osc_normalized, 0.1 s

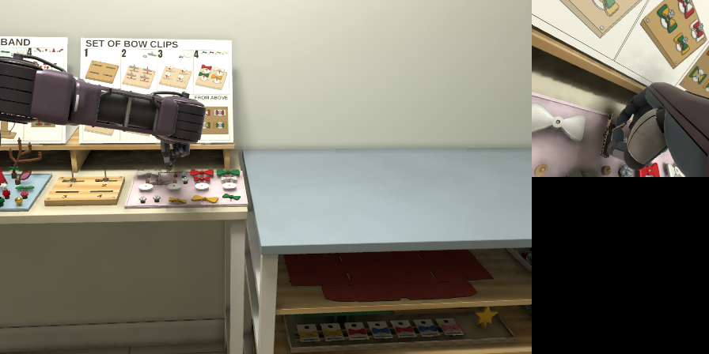R 599 -164 45, 0 0 -100, 100 -2 0, 0, tips 14 30 90, 16 44 92, 5 36 60, -8 34 54, -18 33 49. Base. Camera -618 -817 578, 88 28 -38, 31 -95 3

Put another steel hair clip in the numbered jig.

[0.000, 0.000, 0.000, 0.000, 0.000, 0.000, 1.00, 0.000, 0.000, 0.000, 0.000, 0.000, 0.000, 0.000, 0.000, 0.000, 0.000, 0.000, 0.000, 0.000, 0.000, 0.000, 0.000, 0.000, 0.000]
